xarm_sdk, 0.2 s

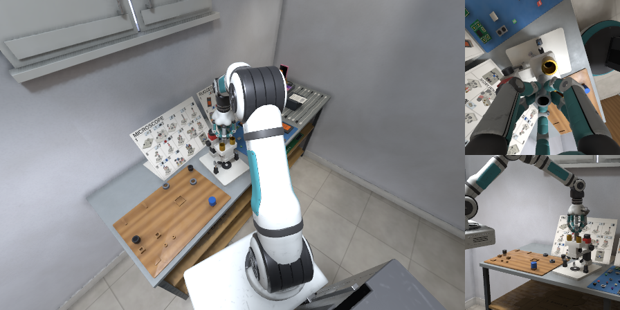R 648 -150 253, 1 2 -100, -47 88 1, 20, tips 0 -17 146, 17 -7 146, 11 15 146, -10 15 146, -16 -5 146. Base. Camera 12 149 904, 58 -31 -75, -48 -88 0
arm.set_servo_cartesian([647.7, -150.4, 253.4, 179.2, 0.9, -151.9])
arm.set_gripper_position(106)
arm.move_thumb(0.0, -17.3, 146.0)
arm.move_index(17.2, -6.5, 145.8)
arm.move_middle(11.2, 14.9, 146.3)
arm.move_ring(-9.9, 14.7, 146.2)
arm.move_little(-16.3, -5.5, 146.0)
base.move(0.0, 0.0, 0.0)

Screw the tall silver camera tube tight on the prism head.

arm.set_servo_cartesian([648.0, -149.9, 254.4, 179.2, 0.8, -177.4])
arm.set_gripper_position(26)
arm.move_thumb(0.0, -2.2, 136.9)
arm.move_index(-2.6, 1.6, 132.7)
arm.move_middle(-2.8, -3.3, 132.2)
arm.move_ring(2.0, -3.1, 133.5)
arm.move_little(3.6, 0.6, 132.8)
base.move(0.2, 0.0, 0.0)
